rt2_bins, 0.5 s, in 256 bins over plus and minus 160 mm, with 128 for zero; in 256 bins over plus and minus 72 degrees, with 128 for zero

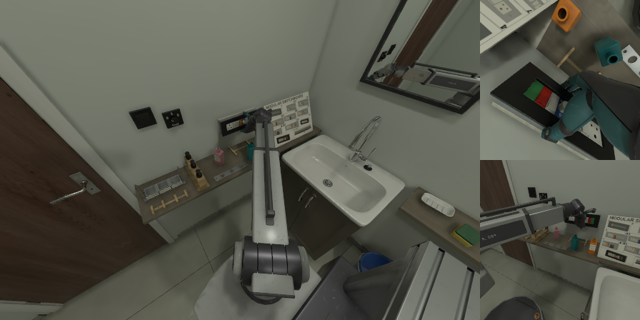R 690 -446 210, 99 -11 -12, -12 0 -99, 90, tips 15 -4 123, 21 101 120, 4 100 123, -12 101 120, -28 96 101. Base. Camera 17 120 770, 55 -43 -72, -62 -79 0

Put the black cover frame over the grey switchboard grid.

0 131 128 128 127 119 128 49 128 128 128 128 128 128 128 128 128 128 128 128 128 128 128 128 128 128
